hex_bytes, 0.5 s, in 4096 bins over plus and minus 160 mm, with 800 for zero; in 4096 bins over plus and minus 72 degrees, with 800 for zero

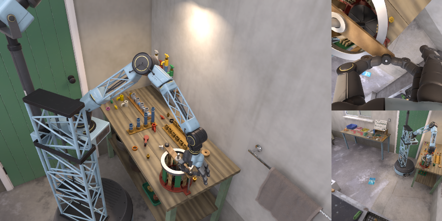R 197 1099 895, 1 100 0, 94 0 -35, 20, tips 0 -24 157, 30 95 176, 0 20 159, -30 94 176. Base. Camera 1291, 3 59 80, 100 -5 0

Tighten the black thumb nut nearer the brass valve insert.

8028038007FE801946F6F800800800800800800800800800800800800800800800
